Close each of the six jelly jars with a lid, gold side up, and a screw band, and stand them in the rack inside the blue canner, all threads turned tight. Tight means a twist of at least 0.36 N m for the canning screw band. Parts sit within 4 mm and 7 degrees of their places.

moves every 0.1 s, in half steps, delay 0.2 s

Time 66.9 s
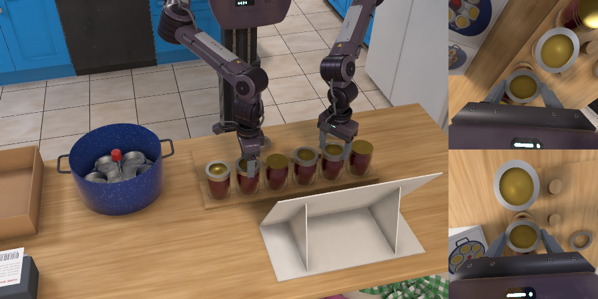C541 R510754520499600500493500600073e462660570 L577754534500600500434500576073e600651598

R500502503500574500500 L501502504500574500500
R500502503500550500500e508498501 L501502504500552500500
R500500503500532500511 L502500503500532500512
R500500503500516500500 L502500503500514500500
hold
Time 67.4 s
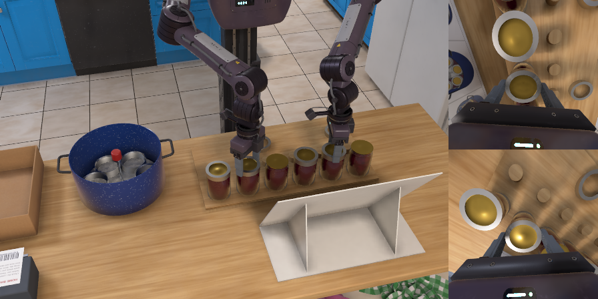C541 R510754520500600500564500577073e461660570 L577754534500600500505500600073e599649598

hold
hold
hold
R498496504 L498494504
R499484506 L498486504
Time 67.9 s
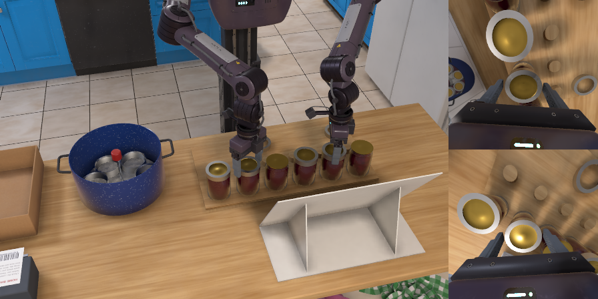C541 R510755520500600500569500572084e461660570 L577755534500600500512500599085e599648598

R499474506500498500500e509482498 L499474506
R501464507500488500500e507470499 L501464507500490500500
R503458513500474500500e502466499 L503460513500474500500
R504470528500446500500 L505472526500444500500
R507488538500418500500 L508488539500418500500
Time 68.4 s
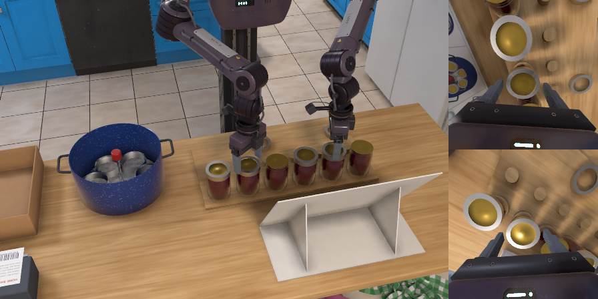C541 R510751520500600500568500573084e460656570 L577751534500600500511500599085e601645599

R509498544500400500500 L510498545502400499500
R512498547500392500500 L512500547502390499500
R510498548500388500500 L513500548500386500500
R510498548500388500500 L510498548500388500500
R510498548500388500500 L510498548500388500500e533522522
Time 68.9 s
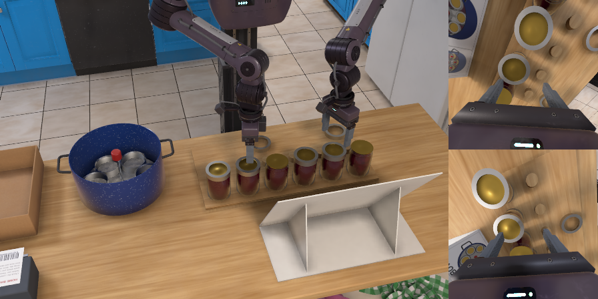C541 R512746529500600500506500600084e456649571 L579746543500600500444500583085e612647605

R510500548500388500500 L510500548500388500500e527504522
R510502548500388500500 L510502548500386500500e525502521
R508504549500388500500 L509504547500386500500e521498519
R509506547500388500500 L509508547500388500500e522504521
R509512547500386500500 L510510548500388500500
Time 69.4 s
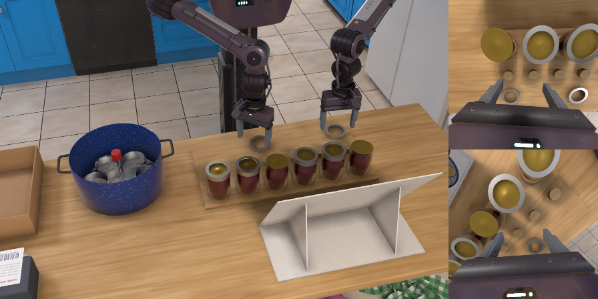C541 R516746542500600500410500543084e457641572 L583746556500600500402500480085e623650613

R510516548502388499500e510502500 L511514550500386500500e525520521
R510518548502388499500e508508497 L512518547500386500500e519508524
R509522547500388500500 L509522547500388500500e517516522
R509524547499386498500e522506498 L507526548502386499500e521526524
R509528547500388500500e520510497 L510528548500386500500e520530525
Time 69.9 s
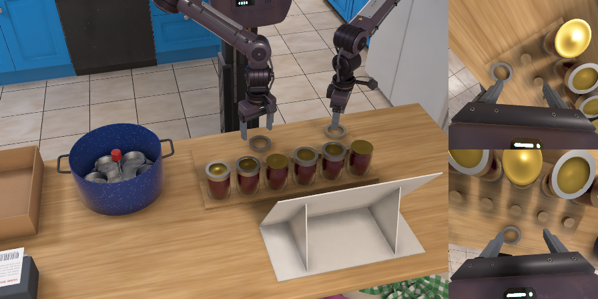C541 R519749554500600500413500451084e459638572 L586749568500600500461500408085e631653621

R509530547500390500500e519518495 L509530547500390500500e518528526
R509530544500398500500e520516497 L508530542500400500500e514526524
R507524538502412499500e518516496 L506524536500412500500e513522520
R502518529500434500500e508518497 L504518528500434500500e508516517
R502512519499456498500 L502510519500456500500
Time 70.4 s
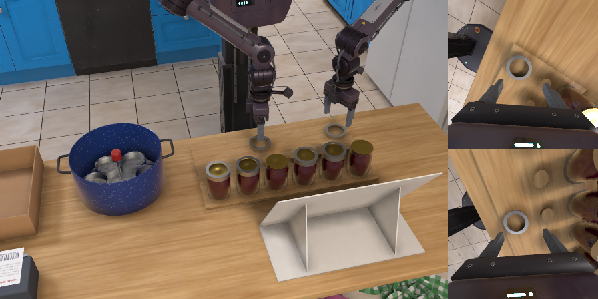C541 R522758567500600500510500400084e465640572 L589758581500600500568500426085e637660629

R499506511500476500500 L499506511500474500500
R499502506500488500500 L499502506500488500500
L498500504500496500500
hold
hold
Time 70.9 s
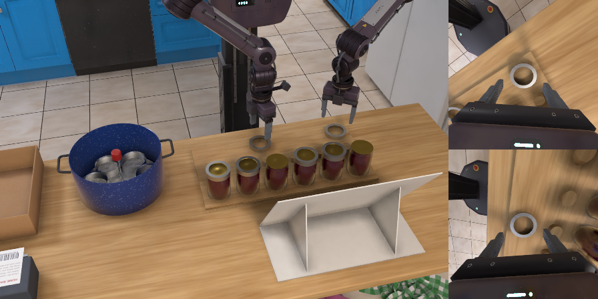C541 R523761572500600500547500412084e467642572 L590761586500600500591500458085e638662632

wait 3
R496498501 L497498500
hold
hold
R497500502
hold
R497502502 L498502501
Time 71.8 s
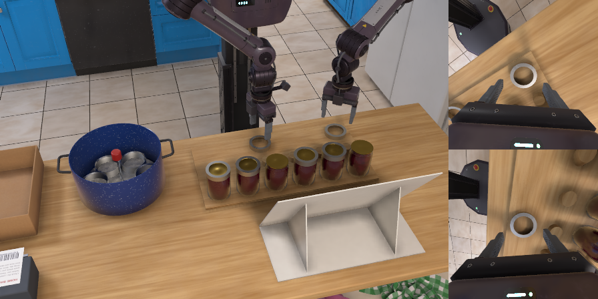C541 R523761572500600500547500412084e467642572 L590761585500600500591500458085e638663632

R498512501 L497512502
R498526501 L497526502
R498548501e501554492 L500546503
R498562501e490578490 L500560503
R497554500e491572495 L497554502500500500500
R497536502500500500476e494552499 L498536501500500500475
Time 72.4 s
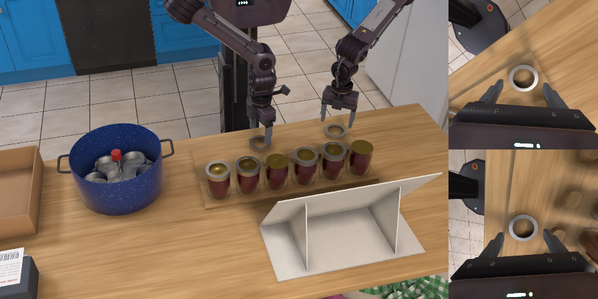C541 R523767572500600500547500412084e468648571 L590767586500600500591500458085e637665631

R498516504 L498514501
hold
R498498501
hold
hold
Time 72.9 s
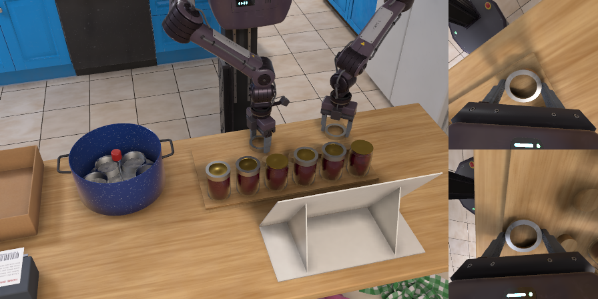C541 R523776572500600500547500412077e466659570 L590776585500600500591500458075e636669629

R497498500
R497486500 L497486500
R499470498 L499470498
R499444493 L499444493
R500422487 L500420487
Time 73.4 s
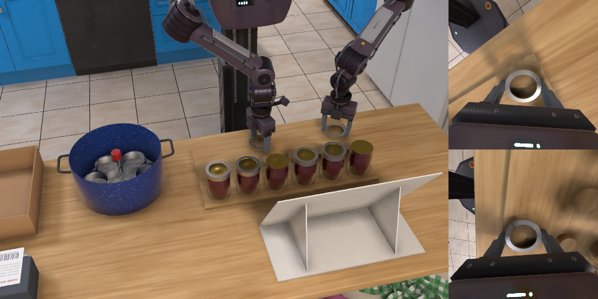C541 R523775571500600500547500412073e466658570 L590775585500600500591500458073e636669630

R503404472 L505404473e499458493
R506400457 L508400455e494450482
R512414432e498472504 L511414430e477438462
R518436410e519472505 L516436411e461440447
R521464394 L521462391e454464439
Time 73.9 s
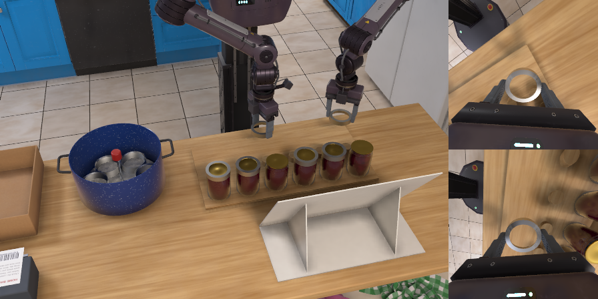C541 R524754565500600500547500412073e461645571 L591754579500600500591500458073e637659630

R523486387 L523486387e446486435
R520498393 L521498394
R518500404 L520500405
R513504429 L514504430
R506508457 L506508457
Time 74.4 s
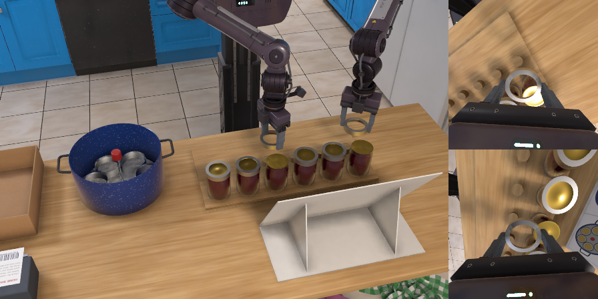C541 R530745536499600501547501412073e472643572 L597745550500600501591501458073e625650614

R501510479 L502510480
R498508494 L499510496
hold
hold
hold
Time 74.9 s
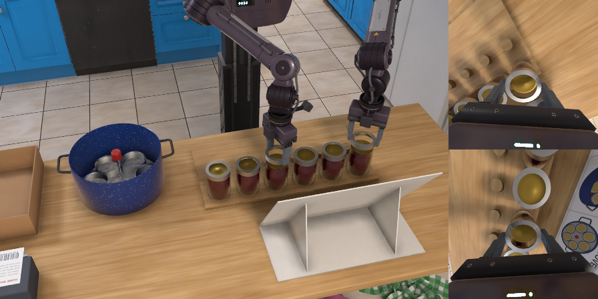C541 R533747524500600500547500412073e482648573 L600747538500600501591500458073e616653607

hold
hold
R497500505 L498498504
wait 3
R495508504 L498508501
R496518501 L497516500
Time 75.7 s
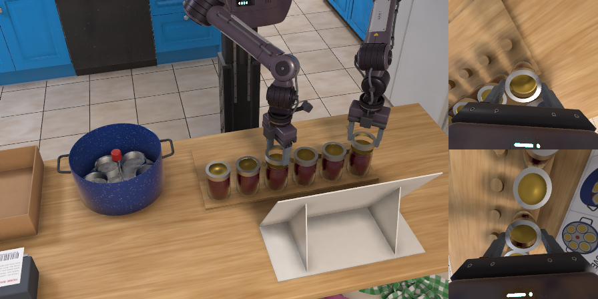C541 R533748525500600500547500412073e481648573 L600748539500600500591500458073e616653607

R496522501 L496522501
R497522502 L497522502
R497518502 L498516504
R498510504 L498510504
hold
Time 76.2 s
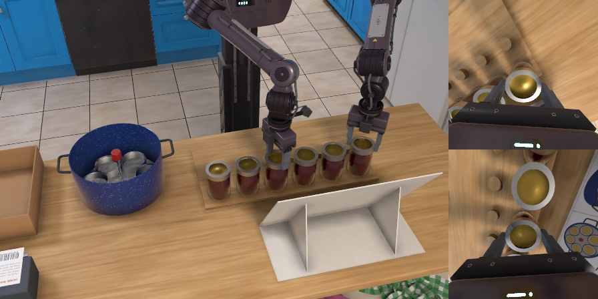C541 R533753524500600500547500412073e482651573 L600752538500600500591500458073e615656606

L497506502
hold
hold
R497506502500508500500 L497506502500510500500
R497506502500522500500 L497506502500522500500
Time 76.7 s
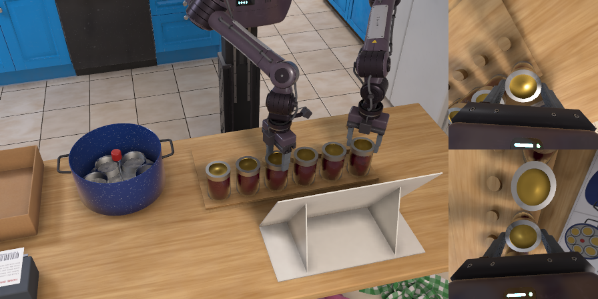C541 R533753524500600500547500412073e483652573 L600753538500600500591500458072e615656606

R497508502500544500500 L497506502500542500500
R497508502500564500500 L497506502500564500500e488486492
R497508502500584500500 L495506504500584500500
R497508502502598499500 L495506504500600500500
R497508502500606497500 L495506504500608500500
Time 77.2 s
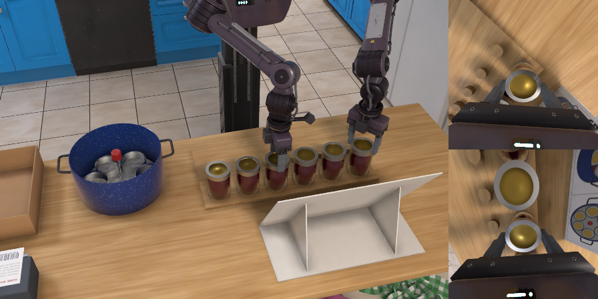C541 R533753524499600500510500401073e483654573 L600753538500600500568500427072e614654605

R497508502500610500500 L495506504500610500500e491504495
R497508502500610500500 L495506504500610500500
R497508502500610500500 L499506506500610500500e495504497
R495508504502610499500e504518502 L499506506500610500500e494510499
R495508504502610499500e506508501 L499506506500610500500e494510499
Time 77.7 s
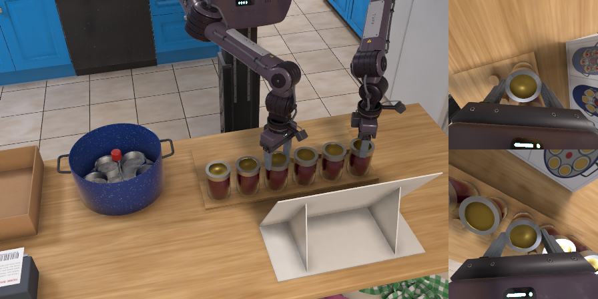C541 R533753524500600500421500438073e481660572 L599753538500600500475500403072e613651605

R498508504500610500500e507510502 L499506506500610500500e496508495
R498508504500610500500e508510504 L499506506500610500500e493508498
R498508504502610499500e508508504 L499506506500610500500e496510498
R498508504502610499500e510506503 L499506506500612500500e493508498
R498508504502610499500e507506502 L499506506500612500500e493508495
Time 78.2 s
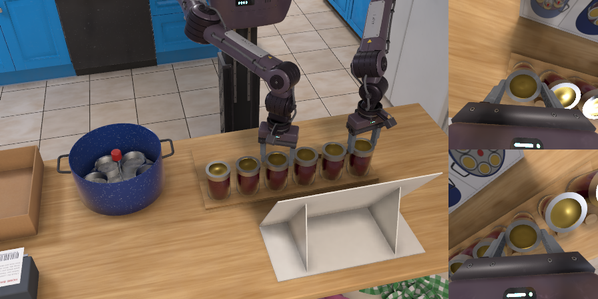C541 R533754524500600500403500526073e480662572 L599754538500600500408500462072e613651605

R498506504500610500500e507508502 L499506506500610500500e495510494
R498508504500610500500e510508503 L501506504500610500500e495510497
R498508504502610499500e510506503 L501506504500610500500e492506496
R498506504502610499500e510506503 L501506504500608500500e492508496
R498506504500606500500e511508501 L501506504500606500500
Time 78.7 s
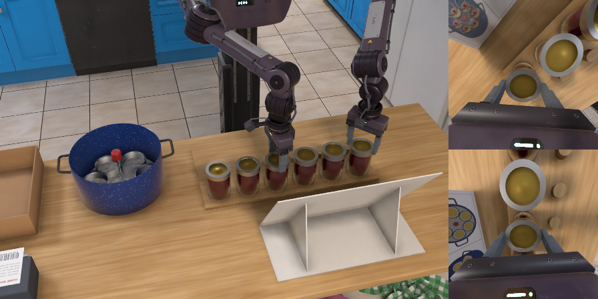C541 R533754524500600500483500598073e480662572 L599754538500600500427500568072e614651605

R498506504500592500500 L501506504500592500500
R498506504502576499500e510506503 L501506504500574500500
R498504504502552499500 L501504504500552500500
R498502504500532500511 L501502504502534499512
R498502504500516500500
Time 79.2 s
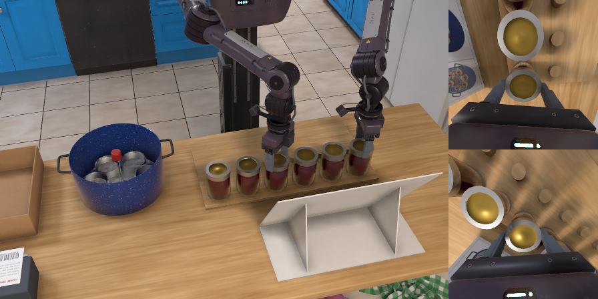C541 R533754524500600499562500579073e480662572 L599754538500600500501500600072e612648604

L500502503500504500500
L501502504500502500500
hold
L498498504
L497496505
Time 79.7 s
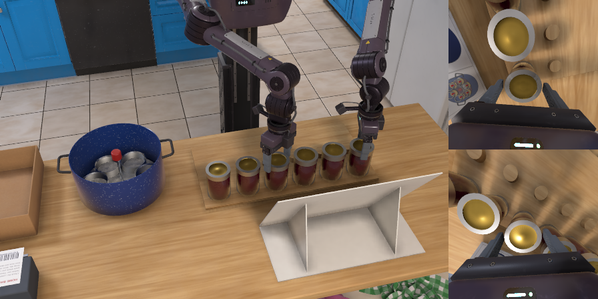C541 R533755524500600500569500572084e480663572 L600755538500600500512500599084e612648604

R495488504 L498488504
R495478504 L497478502
R498462504e507470499 L497462502
R497448505e504452499 L497446502
R495438504e504450502 L498440504
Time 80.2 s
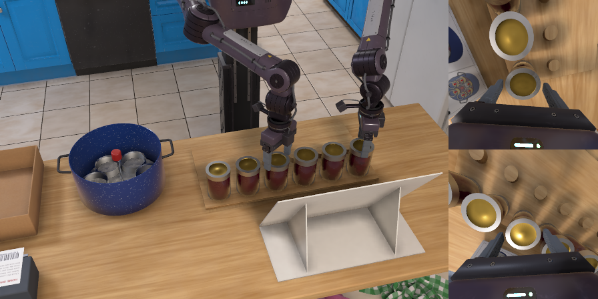C541 R533752524500600499569500572084e479661572 L600752539500600500512500599084e612646605

R495442504e505454503 L498442504
R495456504e512466506 L500456503
R495474504e511484504 L498474501
R497490502e512500503 L498488501
Re511506501
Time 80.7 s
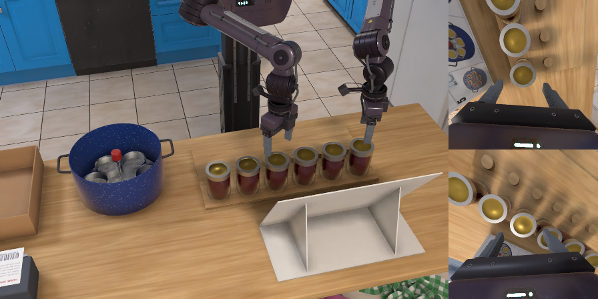C541 R533738525500600499569500572084e478648572 L600738539500600500512500599084e613638607

hold
R497498505
L497500505
B500499499
B501493490
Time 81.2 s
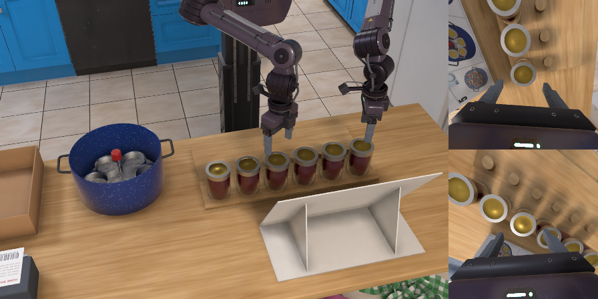C541 R533737525500600499569500572084e477647572 L600737538500600500512500599084e613638607

B503482473
B504471456
B504463445
B505459440
B505461444
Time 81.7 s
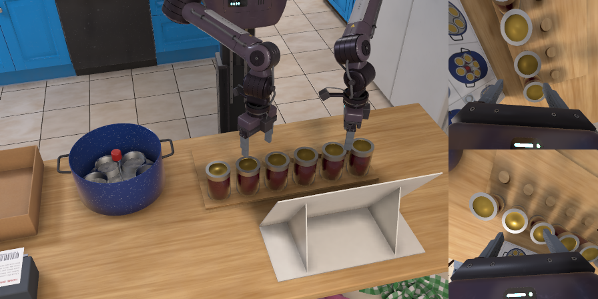C541 R511737521500600499576501565084e463647573 L579737528499600500521500598084e601638598

R506496508500500500500 B504469454
B502481471
B500493488
hold
hold
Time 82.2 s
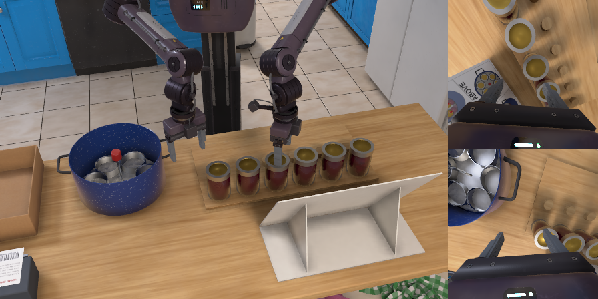C541 R466737519501600500586499552084e428647579 L535737515501600500537499593084e569637578

hold
hold
hold
hold
hold
